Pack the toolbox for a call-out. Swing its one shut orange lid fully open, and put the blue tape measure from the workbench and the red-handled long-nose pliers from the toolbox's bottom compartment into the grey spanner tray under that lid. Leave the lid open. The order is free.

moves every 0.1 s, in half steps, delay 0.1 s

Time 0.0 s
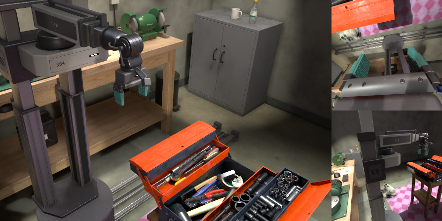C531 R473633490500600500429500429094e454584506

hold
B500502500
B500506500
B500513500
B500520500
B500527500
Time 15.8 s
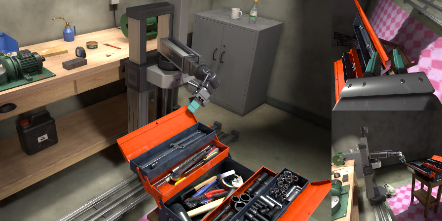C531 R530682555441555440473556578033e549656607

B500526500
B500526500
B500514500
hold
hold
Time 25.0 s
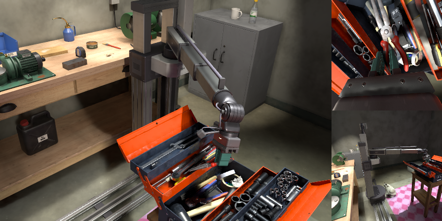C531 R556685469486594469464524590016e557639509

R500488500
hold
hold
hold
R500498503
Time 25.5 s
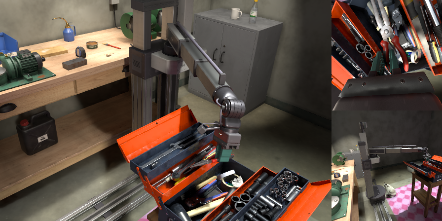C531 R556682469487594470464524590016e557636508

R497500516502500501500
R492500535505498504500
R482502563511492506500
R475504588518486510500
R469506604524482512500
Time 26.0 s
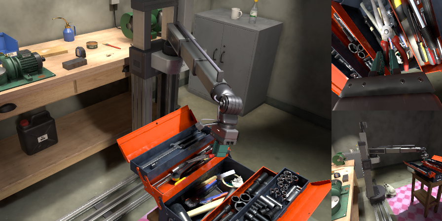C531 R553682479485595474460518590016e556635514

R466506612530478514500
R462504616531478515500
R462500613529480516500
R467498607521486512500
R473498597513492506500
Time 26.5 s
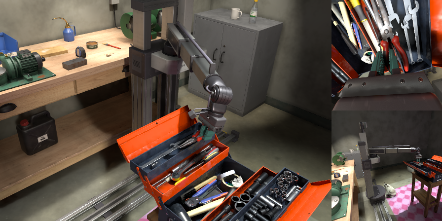C531 R544683508476597494444491582016e551635533

R479498576
R488500550
R495500525502500501500
hold
hold
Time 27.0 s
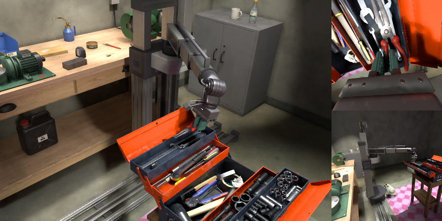C531 R540683522474597497442487580016e547636548

R500500500
R499510502e499510502
R499526502e499528502
R500542500e500540500
R500552500e498546499
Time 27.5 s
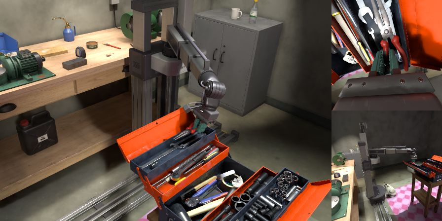C531 R539686522474597497442487580016e547638548

R500554500e498546499
R500548500e500546500
R500534500e503536500
Re502516501
hold
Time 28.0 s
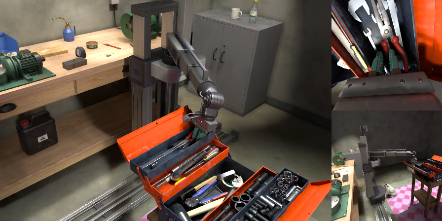C531 R539697522474597497442487580016e547650548

R500498500
hold
hold
R500502500500500500514
R500502500500500500508
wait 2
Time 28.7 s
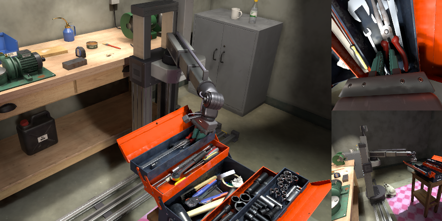C531 R539697522474597497442487580016e547650548

hold
hold
hold
hold
R500498500
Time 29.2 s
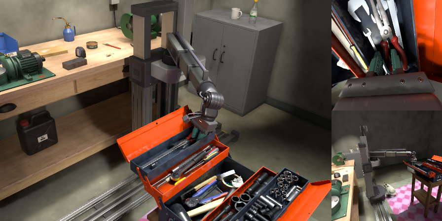C531 R539697522474597497442487580024e547650548

R500490500e500490500
R500476500e500476500
R500460500e502464501
R500446500e504454501
R502442501e504454501
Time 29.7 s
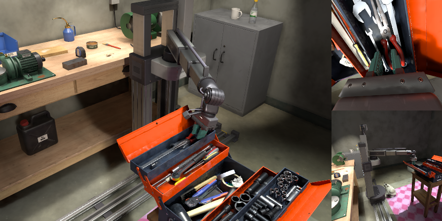C531 R539691522474596497442487580024e547645548

R500442500e504454501
R500442500e502454501
R500444500e500454500
R500442500e500454500
R500442500e500454500
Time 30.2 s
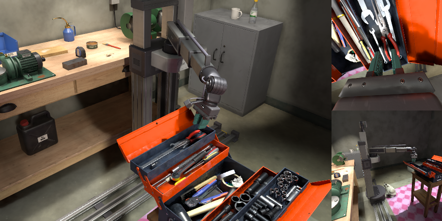C531 R540679522473596497442486580024e548633548

R500446500e500456500
R500454500e497454500
R500468500e496466499
hold
hold
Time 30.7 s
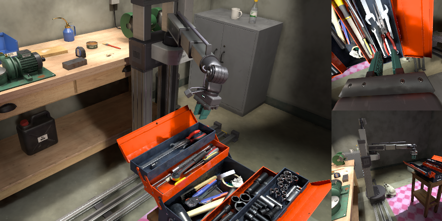C531 R539668522474597497442487580024e547621548

hold
hold
hold
B500500496
B500501486
B500502474
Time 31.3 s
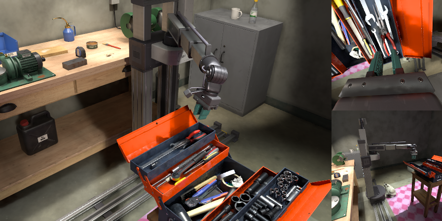C531 R538668522474597497443487581024e547621548

B500503462
B500503451
B500504442
B500504435
B499505428
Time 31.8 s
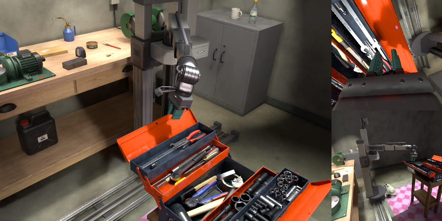C531 R508668521474597502457487589024e524621545

B499505424
B499506420
B498505421
B498505421
B498505424
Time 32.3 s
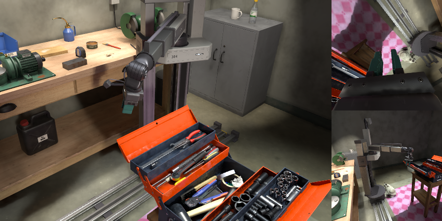C531 R453668533476597510487487598024e472621552

B498505429
B498504436
B498503443
B498502453
B498502465
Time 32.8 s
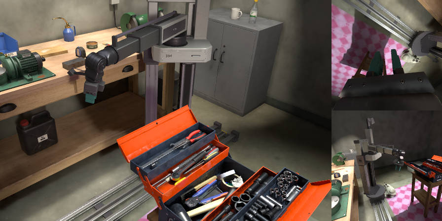C531 R419668551479597514508487599024e444621564

B499501477
B500500488
hold
hold
hold
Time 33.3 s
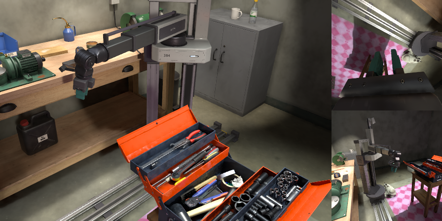C531 R410668557479597516514487598024e433621570

hold
hold
R493500518500502500540
R486500540
R474500569500504500500
R467500594498506499500
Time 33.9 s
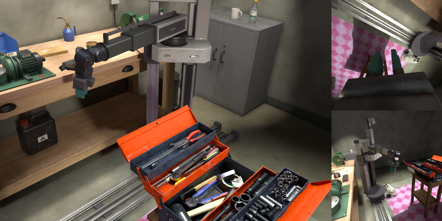C531 R408668561479597516514487598024e432621574

R465502613498508499500
R467502620497508497500
R470502620498510496500
R470500622497510495500
R473502622497510495500
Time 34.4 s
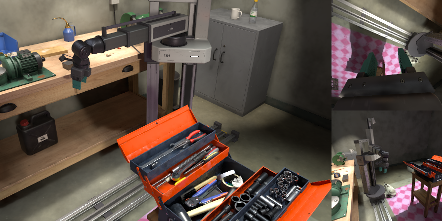C531 R399669592483597515522489597062e423621606

R477502620495510493500
R480502620495510493500
R482502617494510495500
R483502615494512495500
R483502615492512494500
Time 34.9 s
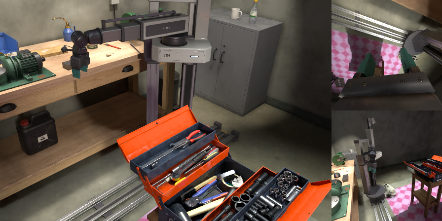C531 R393669621489599511529492595064e418621630

R482502617494512492500
R481502616494512492500
R480502613492512494500
R477502613492512494500
R475500616494512495500
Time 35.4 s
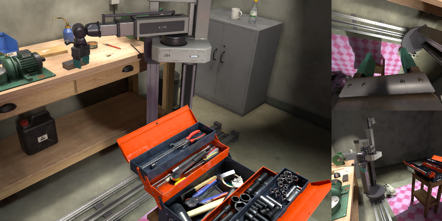C531 R388670651497600504539498592064e413621658

R471500615495512496500
R467500620498512499500
R463500622500514500500
R460500625500514500500
R460500625501512498500
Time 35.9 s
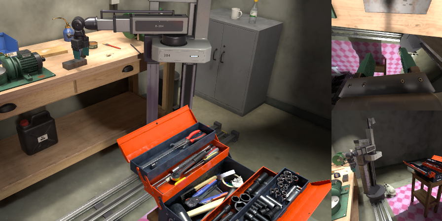C531 R380670682500600499549501587064e405621685

R459500626503512500500
R458500628503512500500
R460500628502510501500
R462500626502510501500
R464500620502510501500
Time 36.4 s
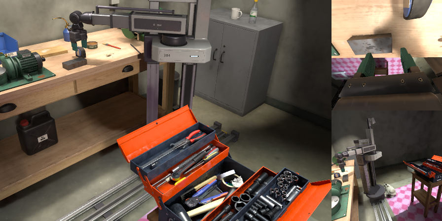C531 R369670715500600499558501582064e394621712

R467500610503510500500
R476500583
R483500556500504500500
R490500531
hold
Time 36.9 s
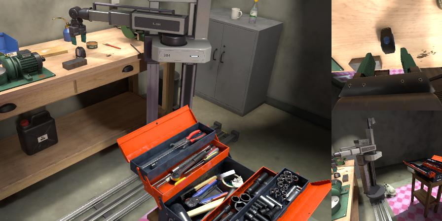C531 R362670739500600499563501577064e386621733

R499500502503500500500
hold
hold
hold
R507500495
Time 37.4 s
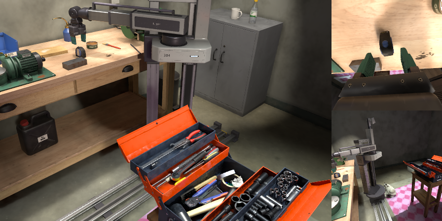C531 R361670741500600500564500577064e385621734

R510500490
R509500492
hold
hold
hold
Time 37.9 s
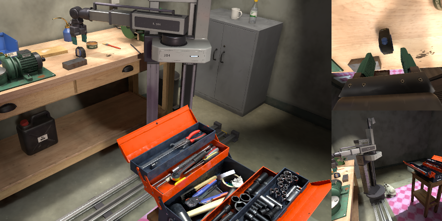C531 R363670740500600500564500577064e387621733

R500504500
R500518500e501518498
R500534500e501534498
R500550500e501544498
R500558500e501546498
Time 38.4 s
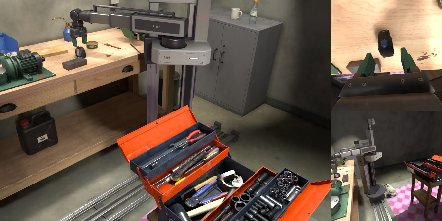C531 R363675740500600500564500577064e387625733

R500560500e500546500
R500558500e500546500
R500554500e500546500
R500542500e500542500
hold
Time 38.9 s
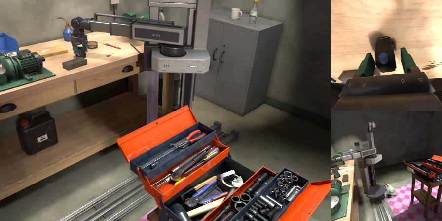C531 R363688740500600500564500577064e387639733

hold
hold
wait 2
R500502500500500500460
R500502500500500500460
R500500500500500500460
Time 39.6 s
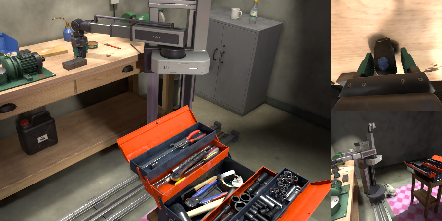C531 R363689740500600500564500577063e387640733

R500498500500500500460
R500500500500500500460
R500500500500500500460
hold
hold
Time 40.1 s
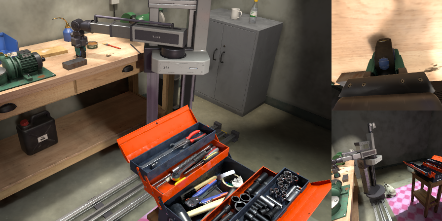C531 R363689740500600500564500577032e387640733

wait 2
R500496500
R500484500e500484500
R500468500e500468500
R500452500e500458500
R500440500e500454500
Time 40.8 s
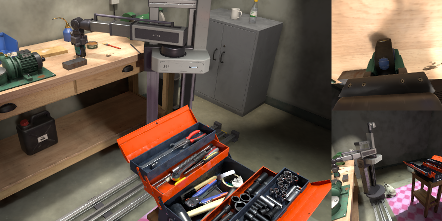C531 R363686740500600500564500577032e387637733

R500438500e503454500
R500438500e503454500
R500440500e503454500
R500442500e503454500
R501448498e503454500
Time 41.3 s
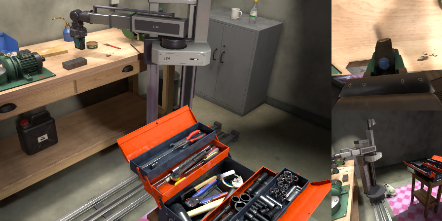C531 R363673740500600500564500577032e387624733

R501464498e503466500
hold
hold
hold
hold
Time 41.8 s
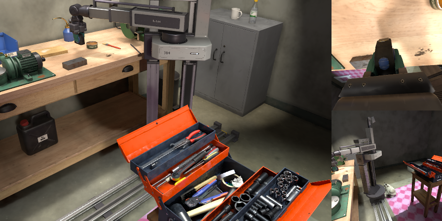C531 R363666739500600500564500577032e387617733

hold
R507500482
R516500461
R532498433
R545500410499502502500
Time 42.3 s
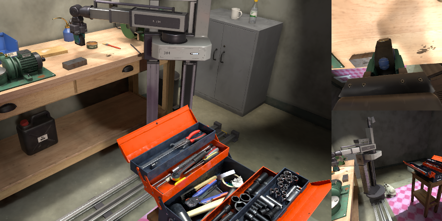C531 R365666734500600500564500577032e389617729

R556500391
R562500383
R565498383
R566498384498502499500
R571500385
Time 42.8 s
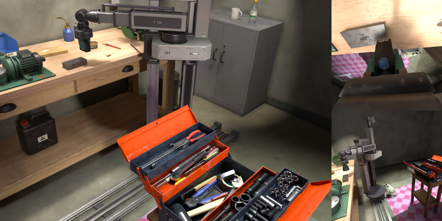C531 R381666706499600500565500576032e404617707

R572500386
R572500386
R572500386498502499500
R572500386
R571500385
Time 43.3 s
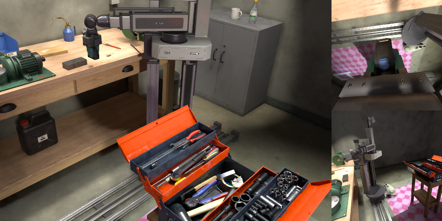C531 R400666676500600500566500575032e423617683

R569500383
R566500384498502499500
R562500380
R557500379498502499500
R553500375
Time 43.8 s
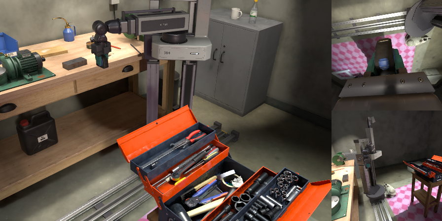C531 R419666642500600501567500574032e441617655

R548500374497502500500
R547500373
R545500372498502499500
R542500372
R542500372
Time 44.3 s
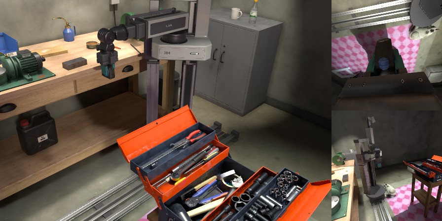C531 R431666613499600501568500573032e448617633

R545500372
R545500372497502500500
R547500373
R548500374
R554500374
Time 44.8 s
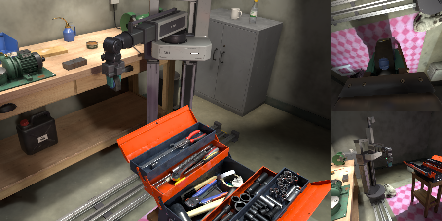C531 R444666580499600500569501573032e456617604

R554500376498502499500
R559500377
R560500379
R565500380500500500500
R567500379
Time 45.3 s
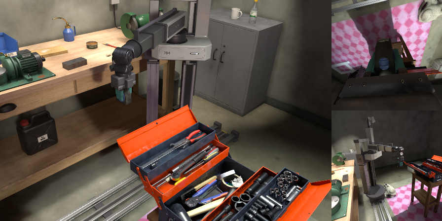C531 R459666549499600500570501572032e467617575

R570500382
R572500386498502499500
R577500387
R580500390
R583500392
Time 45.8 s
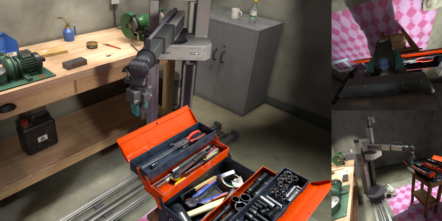C531 R479666519499600500570500571032e482617546

R583500395
R581500401
R575500411
R559500434500502500500
R541500456
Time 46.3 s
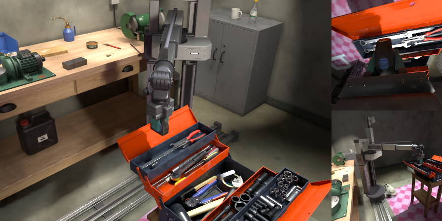C531 R500666495499600500570500571032e501617521

R521500478
hold
hold
hold
R500504500
R500514500e500516500
